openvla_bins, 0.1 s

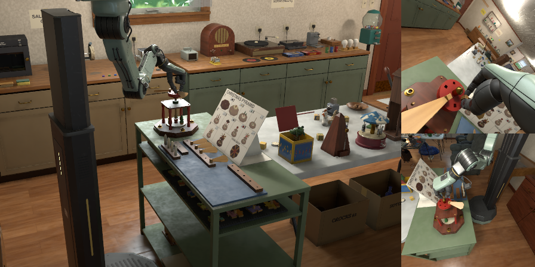R -125 -244 2486, 14 95 28, 87 -25 43, 2, tips 20 41 149, 21 71 150, 8 54 76, -13 52 68. Base. Camera 1772, 1 -92 -38

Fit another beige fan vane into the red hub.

128 128 128 128 128 128 14 128 126 128 128 130 128 128 128 128 128 128 128 128 128 128
